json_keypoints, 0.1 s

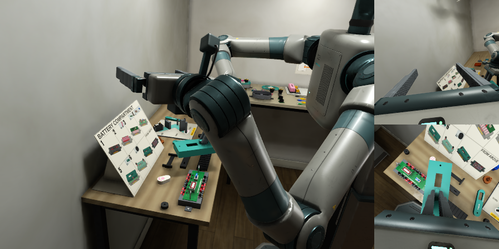R 510 -98 1005, 34 14 -93, 38 -92 0, 14. L 641 348 1397, 56 -83 -7, -83 -55 -13, 128. Camera 519 934 1556, 6 -90 -42, -100 -8 4
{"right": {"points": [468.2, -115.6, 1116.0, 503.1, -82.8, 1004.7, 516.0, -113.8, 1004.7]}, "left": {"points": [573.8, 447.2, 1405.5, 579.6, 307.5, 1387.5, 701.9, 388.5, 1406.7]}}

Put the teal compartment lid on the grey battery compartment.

{"right": {"points": [479.5, -90.6, 1117.3, 509.9, -56.4, 1005.9, 521.6, -72.7, 1005.9]}, "left": {"points": [573.7, 447.2, 1405.6, 579.6, 307.5, 1387.5, 701.9, 388.5, 1406.9]}}
